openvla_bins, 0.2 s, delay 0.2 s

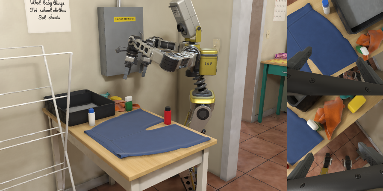R -13 -157 1924, -24 94 23, -18 -28 94, 110. L -102 -123 1633, -25 92 29, 8 -28 96, 110. Base. Camera 631, -1 -96 -28

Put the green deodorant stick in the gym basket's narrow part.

128 128 128 128 128 128 255 128 128 128 128 128 128 255 134 128 146
